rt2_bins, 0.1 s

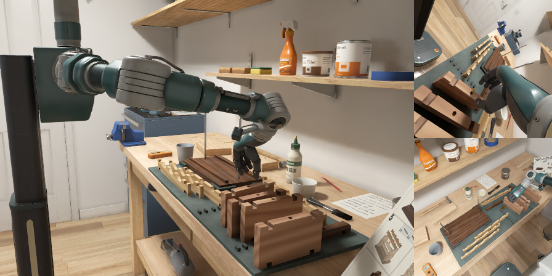R 482 -375 154, 23 8 -97, -18 98 4, 36, tips 14 21 124, 23 72 127, 4 72 126, -12 72 122, -27 73 109. Base. Camera -14 -1171 448, 41 89 -21, 91 -41 1

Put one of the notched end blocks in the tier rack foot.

0 125 127 128 128 115 129 156 129 128 128 128 128 128 128 128 128 128 128 128 128 128 128 128 128 128
